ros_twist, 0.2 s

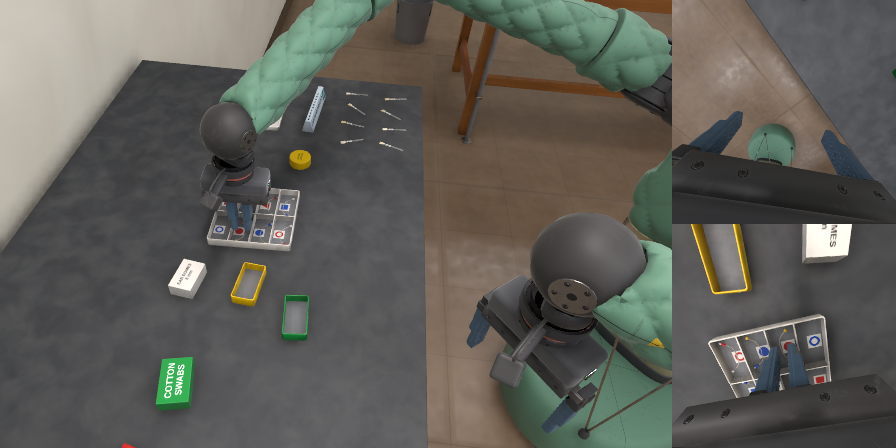R 904 -470 31, 0 0 -100, 81 -59 0, 12. L 789 44 186, 0 0 -100, 0 -100 0, 110. Camera 1123 148 721, -39 -56 -73, -84 53 4

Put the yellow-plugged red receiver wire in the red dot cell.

right_twist: {linear: {x: -0.020, y: -0.015, z: 0.158}, angular: {x: 0.01, y: 0.01, z: 0.00}}
right_gripper: {position: 0.052}
left_twist: {linear: {x: 0.000, y: 0.000, z: 0.000}, angular: {x: 0.00, y: 0.00, z: 0.00}}
left_gripper: {position: 0.110}
